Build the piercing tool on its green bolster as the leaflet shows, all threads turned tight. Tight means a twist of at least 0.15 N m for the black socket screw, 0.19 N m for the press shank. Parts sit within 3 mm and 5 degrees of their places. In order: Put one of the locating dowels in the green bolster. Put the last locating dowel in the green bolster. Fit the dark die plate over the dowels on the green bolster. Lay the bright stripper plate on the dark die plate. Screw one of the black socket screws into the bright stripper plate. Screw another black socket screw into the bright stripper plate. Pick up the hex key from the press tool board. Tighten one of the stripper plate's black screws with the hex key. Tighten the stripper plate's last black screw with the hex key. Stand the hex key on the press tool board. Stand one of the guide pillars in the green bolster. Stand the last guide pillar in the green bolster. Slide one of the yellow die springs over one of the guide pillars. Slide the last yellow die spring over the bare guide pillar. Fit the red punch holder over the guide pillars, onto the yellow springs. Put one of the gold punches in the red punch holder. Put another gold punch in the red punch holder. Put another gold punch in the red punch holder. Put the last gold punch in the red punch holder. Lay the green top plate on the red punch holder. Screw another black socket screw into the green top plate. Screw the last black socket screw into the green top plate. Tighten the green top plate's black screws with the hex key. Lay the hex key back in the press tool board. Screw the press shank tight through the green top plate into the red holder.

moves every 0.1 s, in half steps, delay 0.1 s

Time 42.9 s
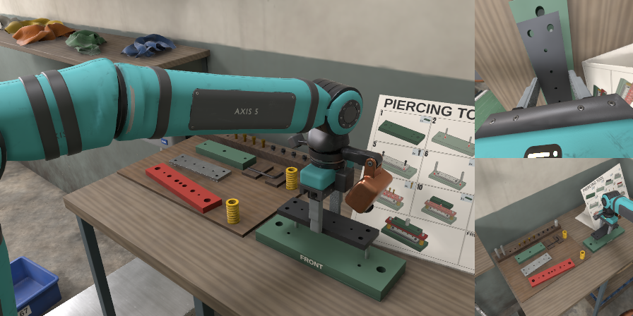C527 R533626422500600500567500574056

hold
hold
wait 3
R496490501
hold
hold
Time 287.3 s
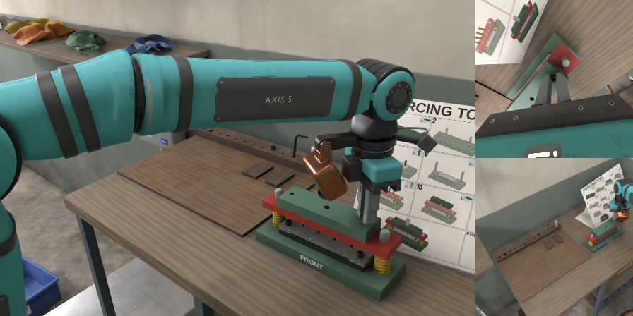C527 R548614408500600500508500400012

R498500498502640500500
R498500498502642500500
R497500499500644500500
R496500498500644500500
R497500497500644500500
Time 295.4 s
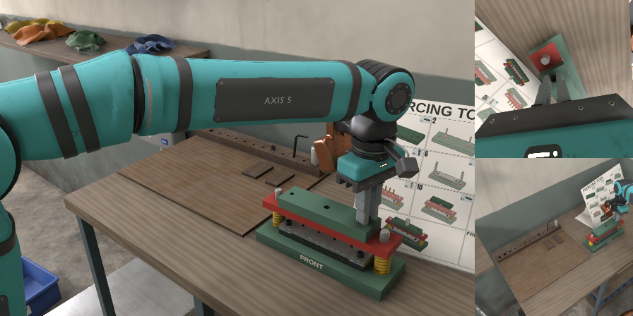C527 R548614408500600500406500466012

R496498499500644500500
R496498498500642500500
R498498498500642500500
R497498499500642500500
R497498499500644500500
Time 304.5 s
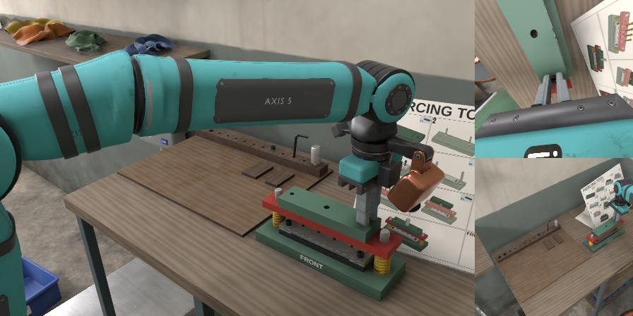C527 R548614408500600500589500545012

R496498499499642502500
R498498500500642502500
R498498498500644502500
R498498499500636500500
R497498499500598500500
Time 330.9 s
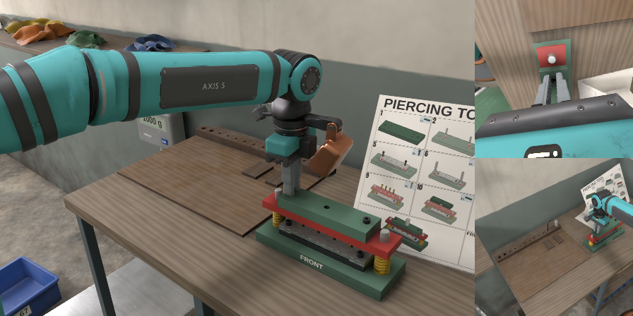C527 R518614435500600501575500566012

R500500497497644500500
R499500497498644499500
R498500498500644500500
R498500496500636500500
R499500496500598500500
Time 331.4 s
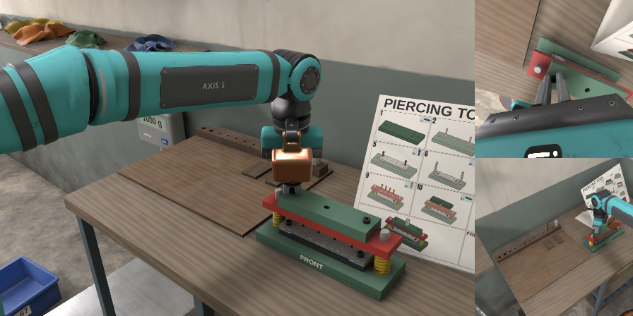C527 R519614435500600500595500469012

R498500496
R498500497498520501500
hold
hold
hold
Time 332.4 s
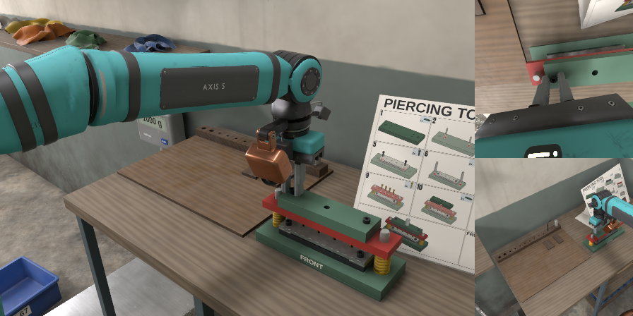C527 R519614435500600500580500440018

R497496500500432500500
R497496500500390500500
R497496499500366500500
R497498499500358500500
R498498498500358500500
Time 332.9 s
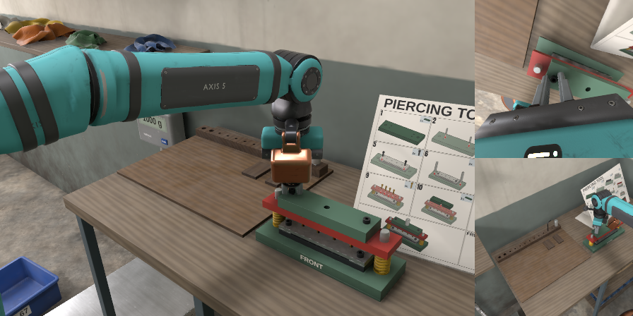C527 R519614435499600500600501507018

R498498498500358498500
R498496499501358498500
R498496499501356498500
R498496499500356500500
R497498500500356500500
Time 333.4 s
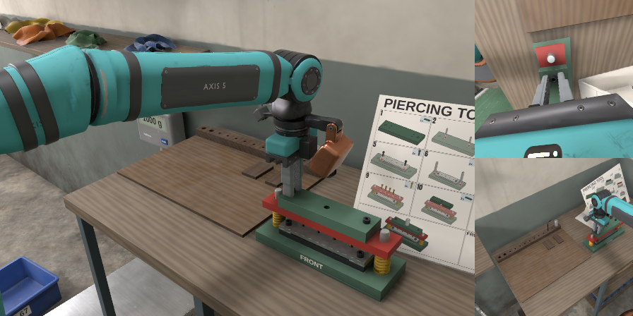C527 R519614435500600500544500590018

R497498499500356500500
R498496499502356500500
R498496498502358500500
R498496498500358498500
R498498499501358498500
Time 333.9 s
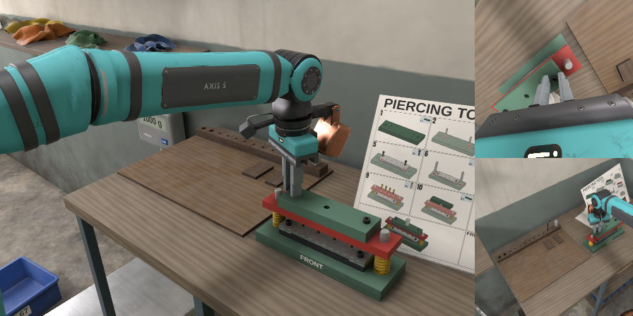C527 R519614435500600500445500584018

R498498499500356500500
R497496500500356500500
R497496499500356500500
R497496499500356500500
R498498498500358500500
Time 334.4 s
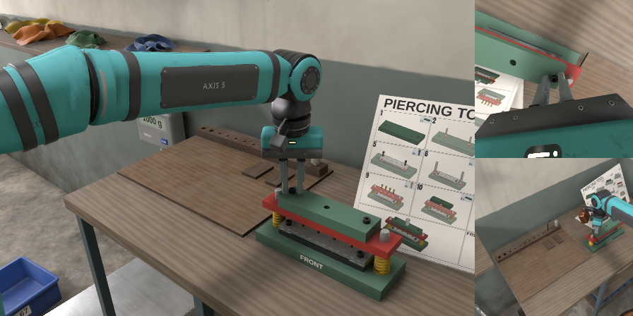C527 R519614435500600500400500494018

R498498498500358500500
R498498499500358500500
R498496499500356500500
R497496500500356500500
R497496500500356500500
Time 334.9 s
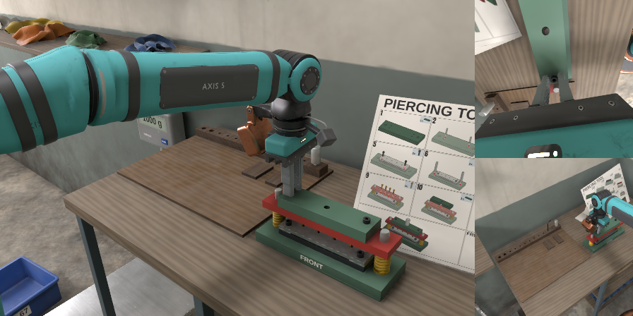C527 R519614435500600500455500411018

R497498499500356500500
R498498499500356500500
R498498498498382500500
R498496498498426500500
hold
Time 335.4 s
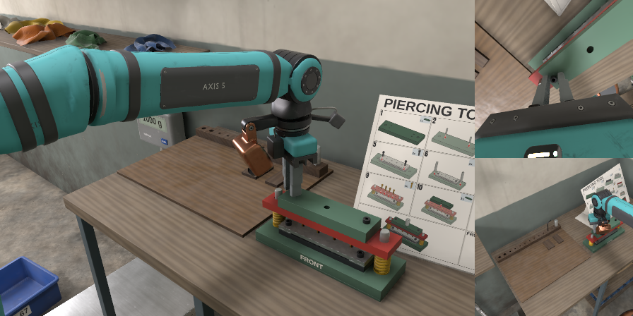C527 R519614435500600500543500410018

hold
R497498501500498500482
hold
R498498499
hold
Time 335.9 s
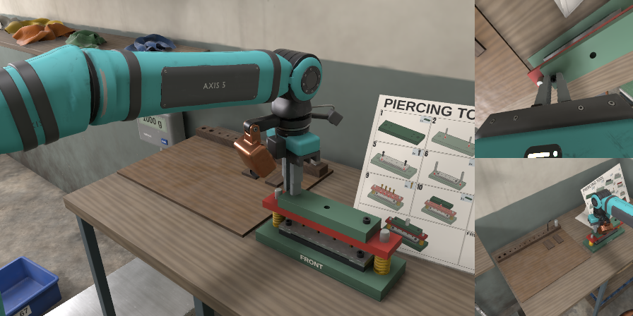C527 R519614435500600500547500412012

R498498499500526500500
R498498499500570500500
R498498499501610498500
R498498499501632498500
R498498498500640500500
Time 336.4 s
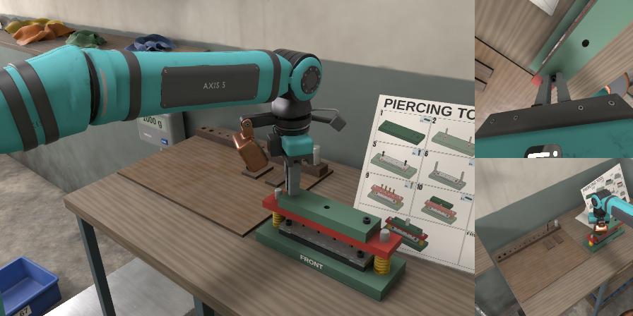C527 R519614435500600500497500400012

R498498498500644500500
R498498499502644500500
R497498499502644499500
R497498500502642499500
R498498499500642500500
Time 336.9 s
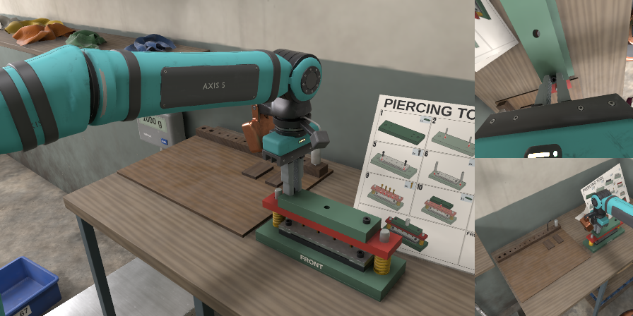C527 R519614435500600500412500452012

R498498499500644500500
R498498499500644500500
R498498500500644498500
R498498500500642498500
R499498498499642498500
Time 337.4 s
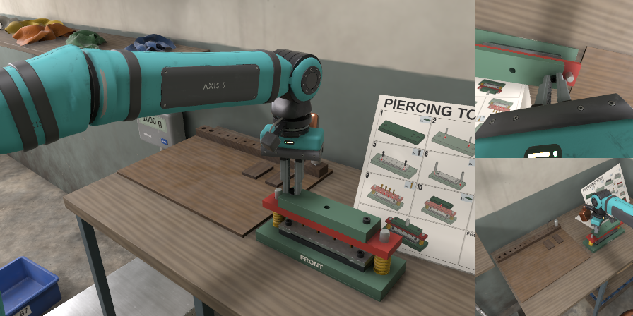C527 R518614435500600500414500552012

R499498498500644500500
R499498499500644500500
R498498499498644499500
R498498499498644499500
R500498500498644500500
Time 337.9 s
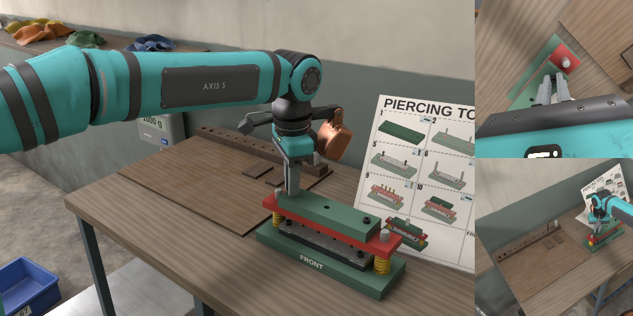C527 R518614435499600500502500600012

R500498498500642500500
R500498498500642500500
R499498498499642498500
R499498498497644500500
R499498499499644501500
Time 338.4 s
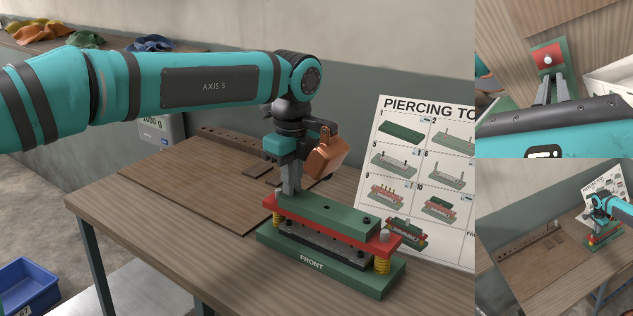C527 R518614435500600500587500549012

R499498497500644500500
R499498497500644500500
R498498498500642500500
R498498498500618500500
R497498499500574500500
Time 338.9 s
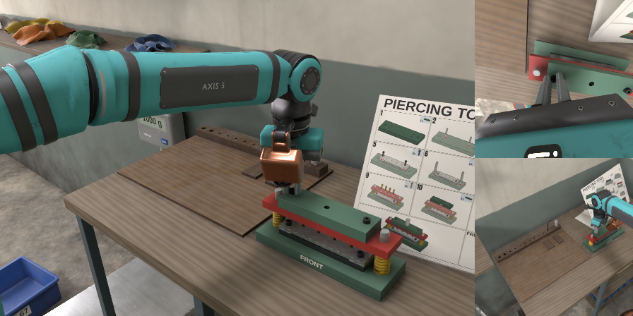C527 R519614435500600500588500452012

hold
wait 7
R496498498
hold
hold
R496498498500500500510
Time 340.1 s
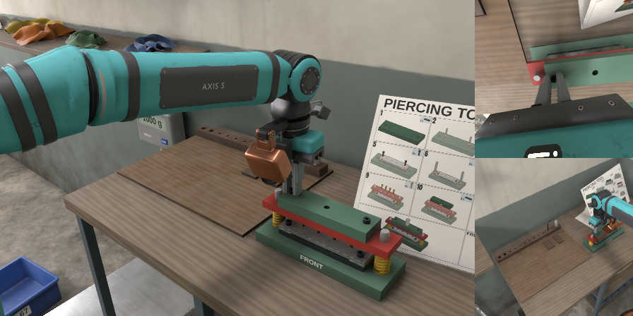C527 R519614435500600500580500440012

R496498498500500500506
hold
hold
R497498500500476500500
R497498500500432500500
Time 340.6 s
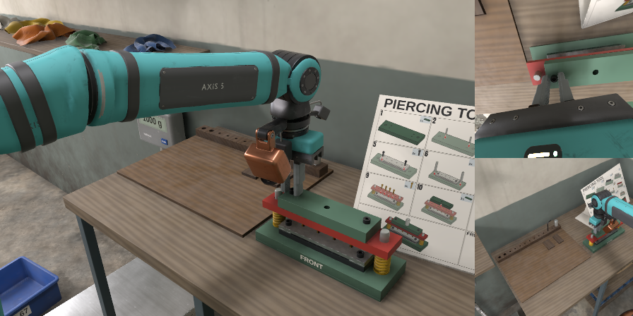C527 R518614435500600500581500442018

R497498500500390500500
R499498498500366500500
R499498498500358500500
R498496498500358500500
R498496500500358500500
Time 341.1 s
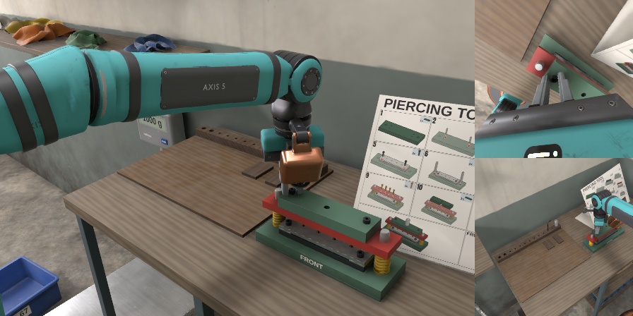C527 R518614435499600500596501527018

R498496499501356498500
R498498499501356498500
R497498497501356498500
R496498498500358500500
R497498499499358498500
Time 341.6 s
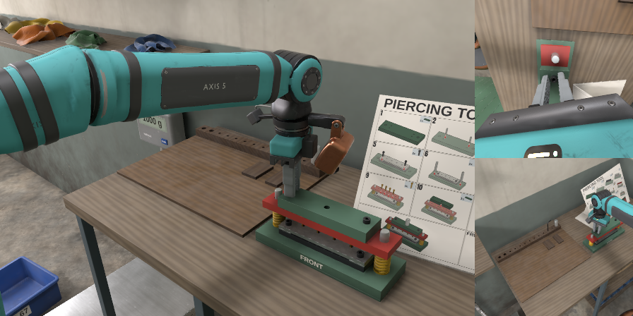C527 R518614435499600500525500597018

R498498500500356498500
R498496500500356500500
R498496498500356500500
R498496499502358501500
R498498499502358501500
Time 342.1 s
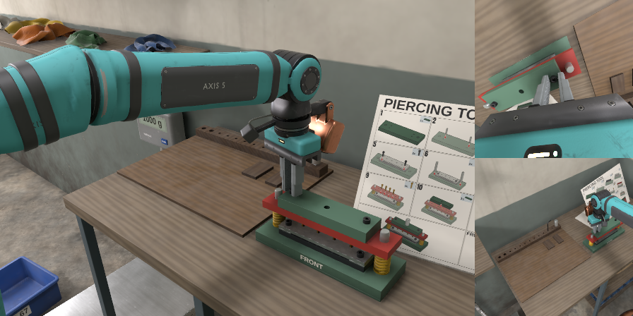C527 R519614435500600499429500570018

R497498500500356500500
R497498499500356500500
R497498499500356500500
R498496498500358500500
R498498498500358500500
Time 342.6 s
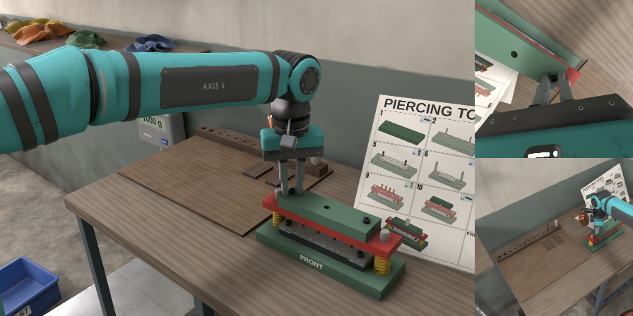C527 R518614435500600500403500474018

R498498499500356500500
R498498499500356500500
R498496499500356500500
R497496500500358500500
R497496499500358500500
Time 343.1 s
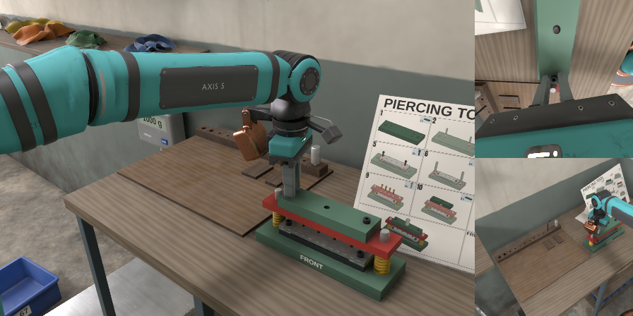C527 R519614435500600500474500403018

R498498499500356500500
R498498498500382500500
R498498498500426500500
hold
R498498499498490499500
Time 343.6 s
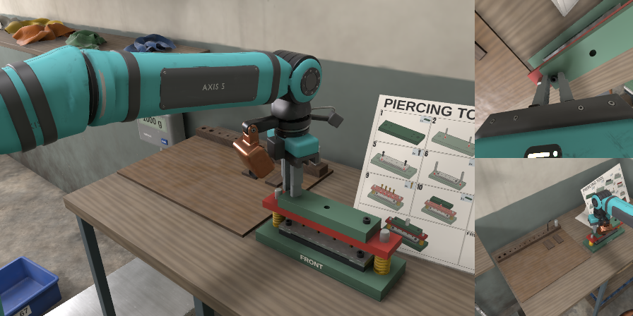C527 R519614435500600501545501411018

R498498499498498499482
hold
hold
hold
R496496498500524500500
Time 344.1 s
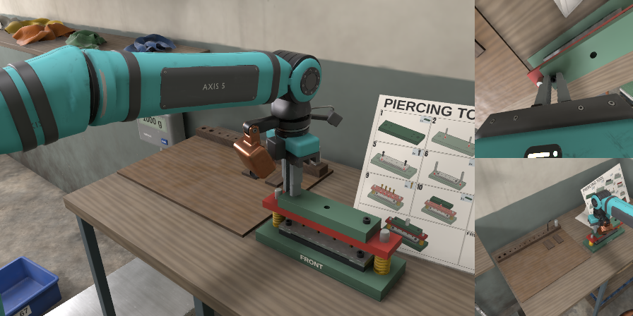C527 R519614435500600500546500411012

R496496498500570500500
R496498498500610500500
R496498499500634500500
R496498499502640500500
R498498500502642500500
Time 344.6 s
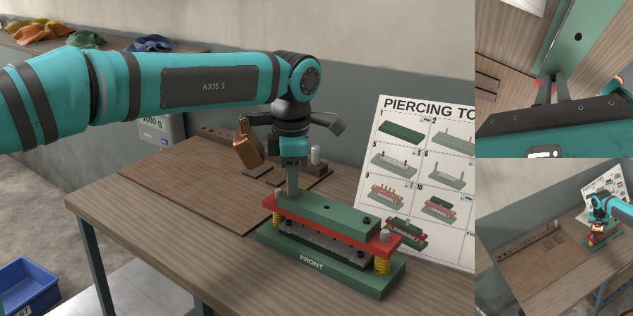C527 R519614435500600500476500403012

R498496499500642500500
R497498499500644500500
R497498500500644500500
R497498500501644498500
R496498498501642498500
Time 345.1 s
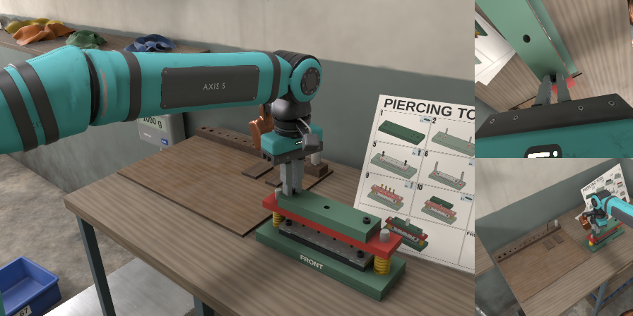C527 R519614435500600500404500472012

R496498499501642498500
R498498500500642500500
R498498498500644500500
R497498499500644500500
R497498499500644500500
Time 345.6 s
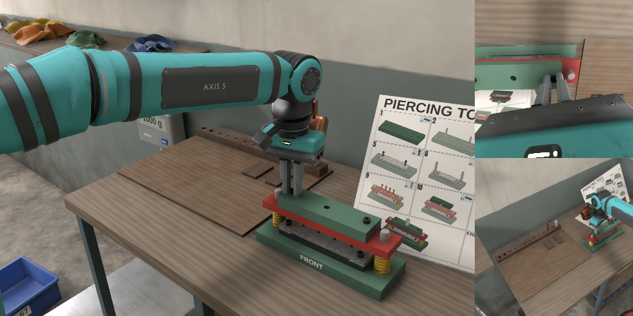C527 R519615435500600500427500568012

R497498500500644500500
R497498498500644500500
R496496498500642500500
R496498499500642500500
R496498498498642500500
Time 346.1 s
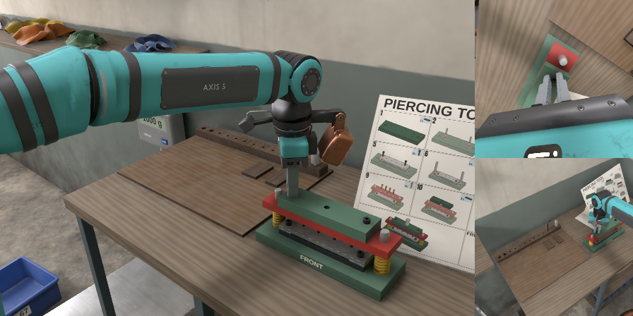C527 R519615435500600500522500598012

R498498498498644500500
R497498499498644501500
R497498500500644500500
R497498500500644500500
R497498498500644500500
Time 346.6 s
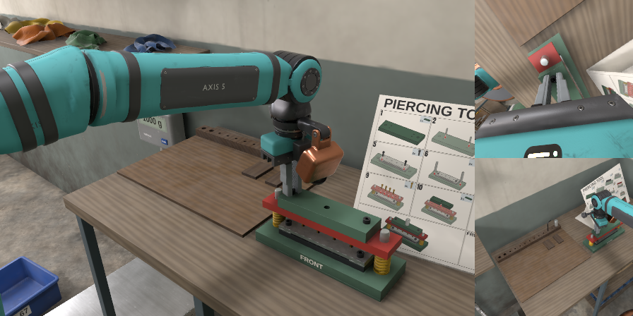C527 R519615435500600500595500530012

R496498499499642502500
R496498500500642502500
R498498498500618502500
R497498499500574500500
R497496499500534500500
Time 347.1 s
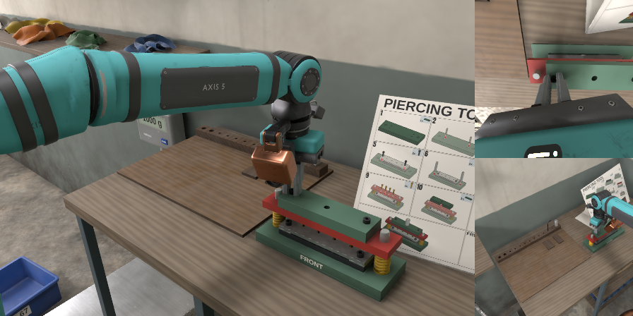C527 R519615435500600500582500443012

hold
hold
hold
R497496500500500500510
R497496500500500500506
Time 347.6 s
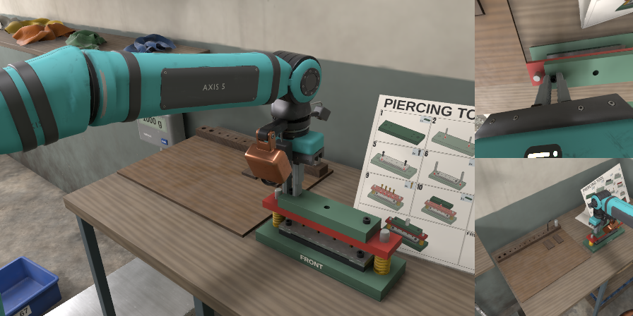C527 R519615435500600500580500440016

hold
hold
R497498500500492500500
R496498498500454500500
R496498498500410500500
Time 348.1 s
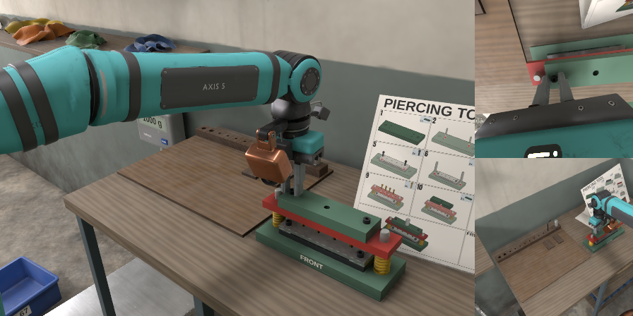C527 R518615435500600500584500445018

R499498498500376500500
R499498498500362500500
R498498499500358500500
R498498498500356500500
R496496499500356500500
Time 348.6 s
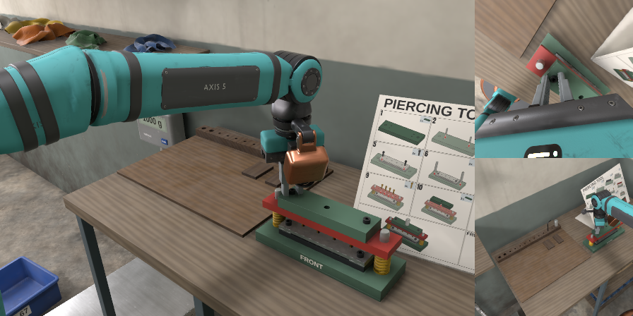C527 R518615435499600500593501537018

R498496499501356498500
R498496499501356498500
R499498499501356499500
R497498499500356500500
R497498499500358500500
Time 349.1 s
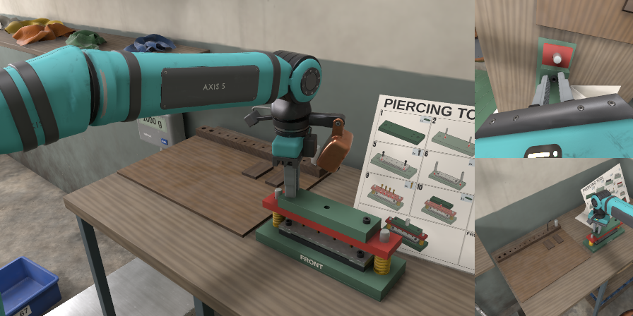C527 R519615435500600500514500599018

R498498498500358500500
R498498498500358500500
R496496499500356500500
R498496499500356500500
R497496500500356500500
